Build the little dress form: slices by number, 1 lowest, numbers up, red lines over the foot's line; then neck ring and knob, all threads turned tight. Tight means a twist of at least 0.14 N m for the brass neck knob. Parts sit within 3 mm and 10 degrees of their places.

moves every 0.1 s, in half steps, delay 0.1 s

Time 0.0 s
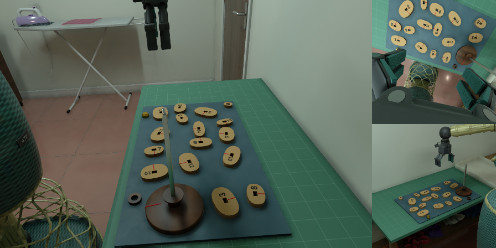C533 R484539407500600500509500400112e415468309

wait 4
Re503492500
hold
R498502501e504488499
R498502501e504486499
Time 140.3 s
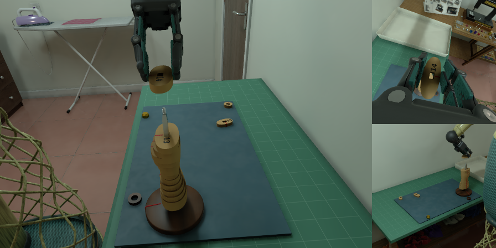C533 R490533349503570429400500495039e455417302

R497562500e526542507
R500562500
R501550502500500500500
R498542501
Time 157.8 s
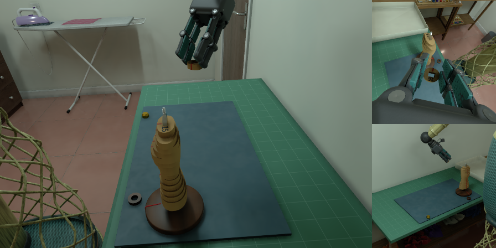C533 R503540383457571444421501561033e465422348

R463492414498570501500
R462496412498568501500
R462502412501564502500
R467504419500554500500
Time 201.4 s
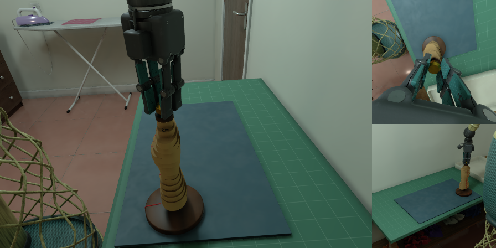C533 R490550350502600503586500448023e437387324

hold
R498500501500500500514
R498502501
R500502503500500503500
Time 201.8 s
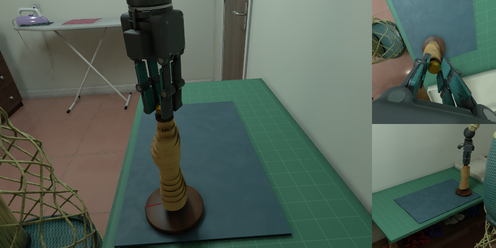C533 R490550350502600503586500448033e437387324

hold
R498500501500476500500
R498500501500434497500
R499500498500404497500
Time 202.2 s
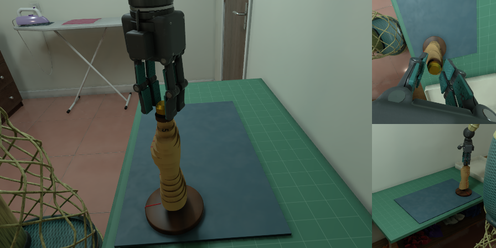C533 R489550350500600502592501461038e438387322

R499500498499396496500
R500498500499394496500
R500498503499394498500
R501498502499396498500e500536428
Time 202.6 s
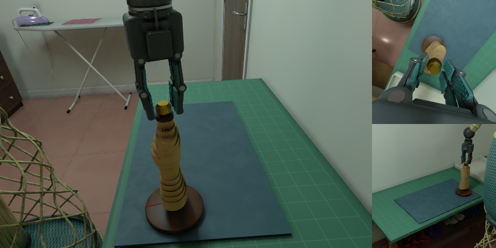C533 R489550350501600502592498540038e438392306

R500500500500396497500
R500500500500396497500
R500500500499394496500
R500500500499394496500e498538444
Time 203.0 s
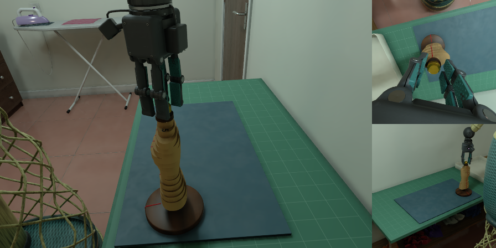C533 R490550350501600502535498594038e437401290

R498500501499394498500
R500498503499394498500
R501500502500396497500
R500500500500396497500
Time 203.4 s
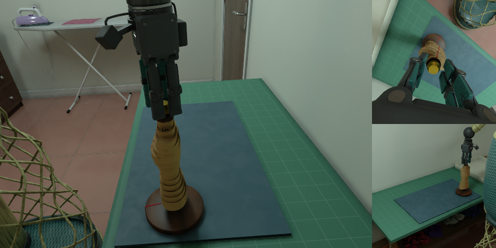C533 R490550350502600502455499589038e437410278

R498500501500398497500e497530468
R498498501499400496500
R500498503499400496500
R498500501499400498500
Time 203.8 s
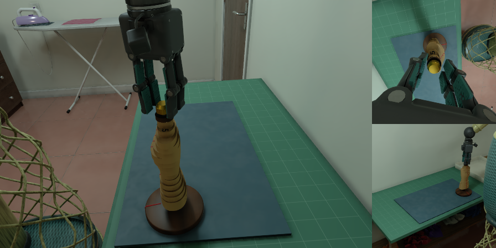C533 R489550350503600503405502532038e436417270

R500500500499398498500
R500500500499412498500
R500500500499450498500
R500498503
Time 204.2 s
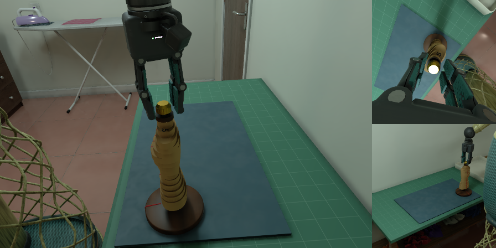C533 R489550350502600503406503465038e436424264

hold
hold
R500500500500500500462
hold
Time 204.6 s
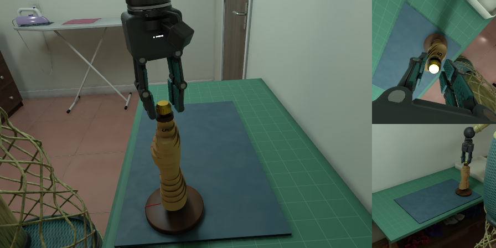C533 R489550350502600503407503463038e436424264

hold
hold
R500500503
R500502503
R500504503
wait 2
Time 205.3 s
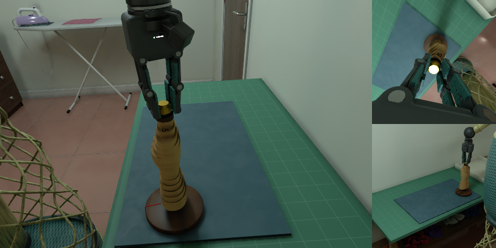C533 R490550350502600503407503463025e436424264

hold
R500504503500510500500
R500504503501536502500
R500502503501558502500
R500504503501568502500
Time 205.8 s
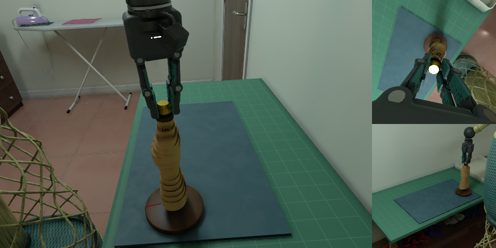C533 R490550350502600503402503480024e436423265

R500504503501570502500
R500504503503570503500
R500504503503570503500
R500504503503570503500
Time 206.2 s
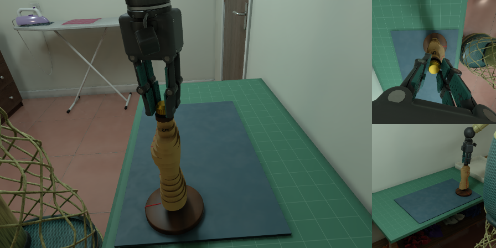C533 R490550350503600503405502532024e436420268

R500504503503572503500
R500504503501572504500
R500502503501570504500
R500504503503570503500
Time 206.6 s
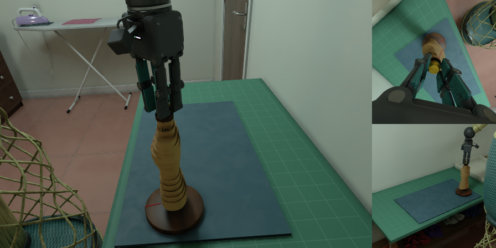C533 R490550350502600503435500576024e436415272

R498504504503570503500
R498502504503570503500
R500504503503572503500
R498504504503572503500
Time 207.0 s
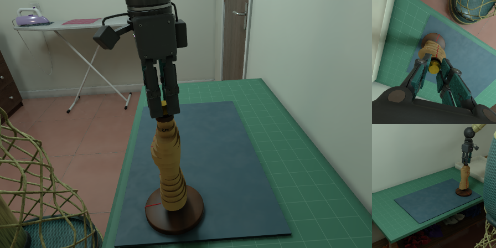C533 R490550350502600503482498598024e437410277

R500504503503570503500
R500504503503570503500
R498504504503570503500
R498504504503570503500
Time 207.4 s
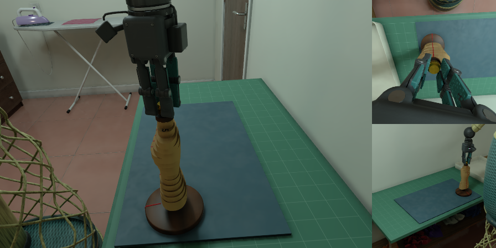C533 R490550350502600503535497594024e437405284

R500504503503570503500
R498504504503570503500
R498504504501572502500
R498504504501570502500
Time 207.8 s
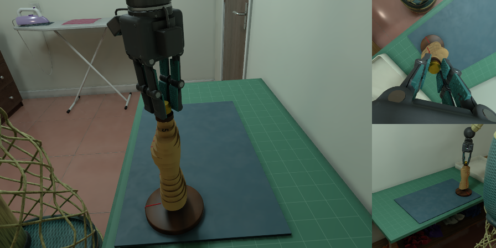C533 R490550350502600503578496563024e437399293

R498504504503570503500
R500504503503570503500
R500504503501570504500
R498504504501572504500
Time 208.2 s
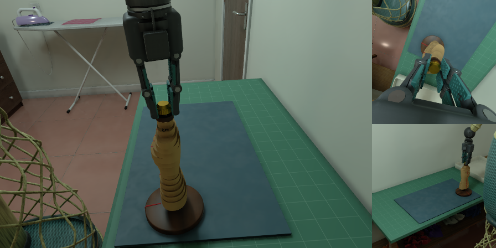C533 R490550350502600503599497515024e437393303

R498504504501570504500
R498504504503570503500
R498504501503570503500
R498504504501570504500
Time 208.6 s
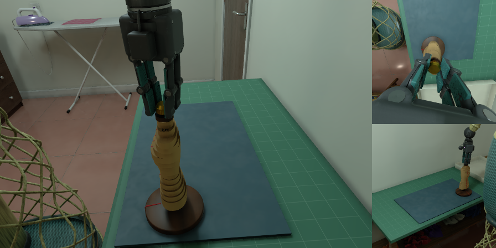C533 R490550350503600503593499462024e437389314

R498504504501570504500
R498504504501562504500
R498504504501536502500
hold
